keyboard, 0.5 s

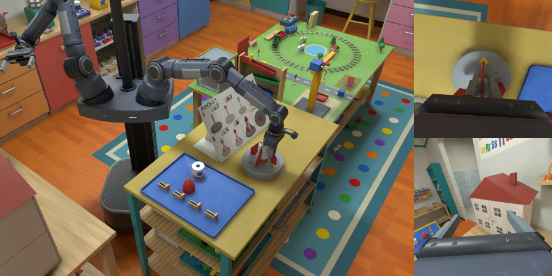R -858 898 1533, 13 7 -99, -99 10 -13, 110. L 309 1218 1319, 0 100 0, -58 0 -81, 22. Base. Camera 1328, 0 65 76, 100 0 0

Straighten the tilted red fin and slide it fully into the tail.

L> r98 w2 q1
